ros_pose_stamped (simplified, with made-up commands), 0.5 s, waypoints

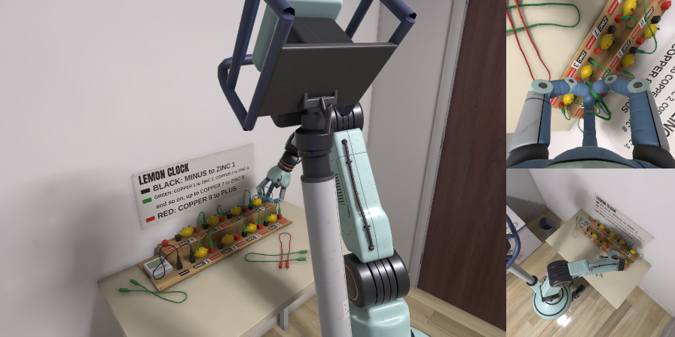R 474 -137 192, 35 33 -87, 91 11 41, 7, tips 0 -10 129, 11 5 132, -11 4 133. Base. Camera -300 563 697, 72 -60 -34, -65 -76 -4
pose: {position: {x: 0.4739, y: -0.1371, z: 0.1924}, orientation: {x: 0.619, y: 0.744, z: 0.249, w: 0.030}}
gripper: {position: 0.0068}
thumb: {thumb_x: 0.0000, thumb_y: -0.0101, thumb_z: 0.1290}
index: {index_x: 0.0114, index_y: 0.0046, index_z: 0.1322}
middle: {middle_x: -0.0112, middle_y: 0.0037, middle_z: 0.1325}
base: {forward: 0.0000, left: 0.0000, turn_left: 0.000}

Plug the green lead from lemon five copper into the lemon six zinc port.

pose: {position: {x: 0.6058, y: -0.1041, z: 0.1896}, orientation: {x: 0.494, y: 0.775, z: 0.337, w: 0.203}}
gripper: {position: 0.0000}
thumb: {thumb_x: 0.0000, thumb_y: -0.0102, thumb_z: 0.1310}
index: {index_x: -0.0034, index_y: 0.0002, index_z: 0.1212}
middle: {middle_x: 0.0048, middle_y: 0.0007, middle_z: 0.1205}
